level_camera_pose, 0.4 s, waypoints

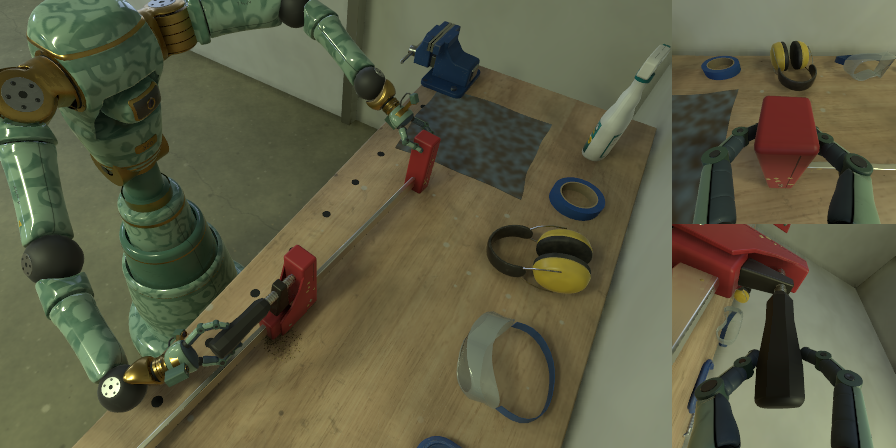R -138 631 290, 89 -25 39, -39 -87 32, 29, tips 0 -23 96, 0 17 96. L 212 605 716, 70 43 -58, -64 2 -77, 31, tips 0 22 96, 0 -20 96. Camera 1614, 3 78 63, 100 -4 0
R465658323589475539461413532029t500500500i500500500 L553651429570543442436502423031t500500500i500500500

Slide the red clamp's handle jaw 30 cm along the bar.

R465658322589475539461413532034t500498500i500503500 L553653429570542442436502423036t500504500i500497500
